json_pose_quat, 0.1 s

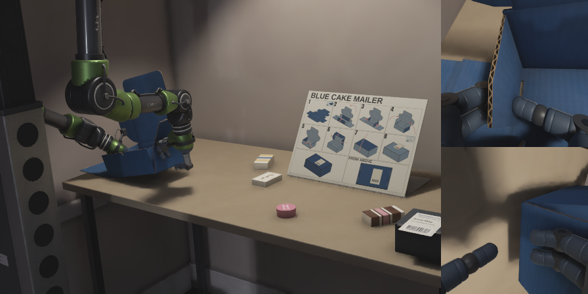R 383 -123 868, 12 61 -78, -8 79 61, 33, tips 0 -26 129, 12 24 130, -12 24 130. L 467 158 800, 70 8 -71, 6 -100 -6, 0, tips 0 5 125, 12 -10 132, -12 -7 129. Base. Camera -942 -1448 1423, 74 62 -26, 62 -78 -7
{"right": {"position": [0.383, -0.123, 0.868], "rotation": [0.069, -0.020, 0.944, 0.322], "gripper": 0.033, "thumb": [0.000, -0.026, 0.129], "index": [0.012, 0.024, 0.130], "middle": [-0.012, 0.024, 0.130]}, "left": {"position": [0.467, 0.158, 0.800], "rotation": [0.037, -0.925, -0.015, -0.377], "gripper": 0.000, "thumb": [0.000, 0.005, 0.125], "index": [0.012, -0.010, 0.132], "middle": [-0.012, -0.007, 0.129]}, "base": [0.000, 0.000, 0.000]}

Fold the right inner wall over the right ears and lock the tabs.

{"right": {"position": [0.384, -0.087, 0.876], "rotation": [0.062, -0.018, 0.946, 0.316], "gripper": 0.034, "thumb": [0.000, -0.027, 0.129], "index": [0.012, 0.025, 0.130], "middle": [-0.012, 0.026, 0.131]}, "left": {"position": [0.463, 0.155, 0.793], "rotation": [0.038, -0.925, -0.015, -0.377], "thumb": [0.000, -0.007, 0.117], "index": [0.012, 0.008, 0.121], "middle": [-0.012, 0.008, 0.121]}}
